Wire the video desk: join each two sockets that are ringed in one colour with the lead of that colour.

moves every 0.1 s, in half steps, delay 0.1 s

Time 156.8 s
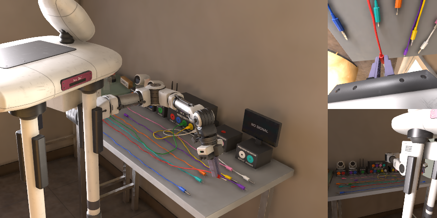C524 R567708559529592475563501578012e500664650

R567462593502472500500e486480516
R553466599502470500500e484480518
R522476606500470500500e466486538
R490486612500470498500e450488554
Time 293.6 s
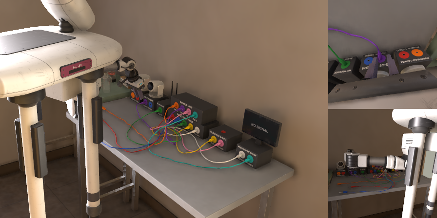C524 R476709754528592526430500572026e391657679

R398486471500452500500
R403496456498450500500
R407498446498450500500e430476447
R411506437498452500500e434478445
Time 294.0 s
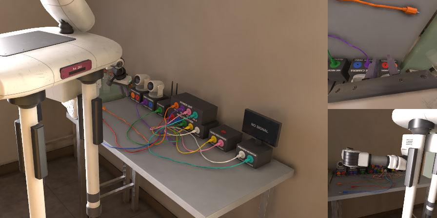C524 R455705748517592535410500543026e375650670

R412506433500452502500e439482442
R412508433500452502500e443486440
R412506435498452500500e447486439
R412506435498452500500e451486439
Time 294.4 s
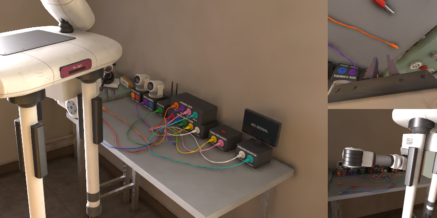C524 R433707732502592539400500504026e358646653

R412510433498450500500e455490437
R414514435498450500500e459494436
R423524442498454500500e468502445
R436532449498460500500e475508456
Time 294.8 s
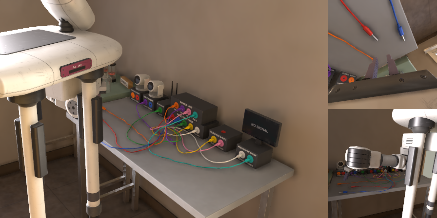C524 R415709718488593536405501468026e349645640

R451536461498466500500
R465536472500472502500
R476530483500482502500
R485520490500488500500
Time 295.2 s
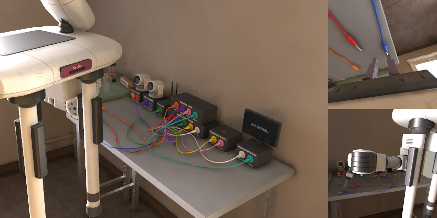C524 R405716711481593532415501448026e347647636

R493508495
hold
R500500500
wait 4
R500508502500502500500
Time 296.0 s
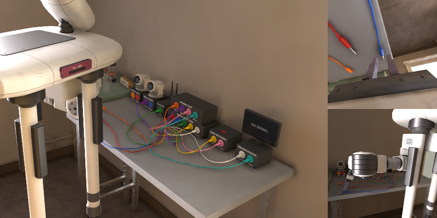C524 R403718710479593531418501443026e346649634

R500516502500504500500
R500528502500506500500
R500532502e501512506
R502526502500502500500
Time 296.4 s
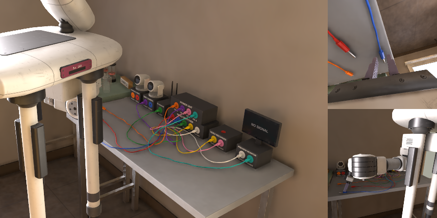C524 R403723710480593532416500446026e346651635

R502518500
hold
hold
R498498500500500500475
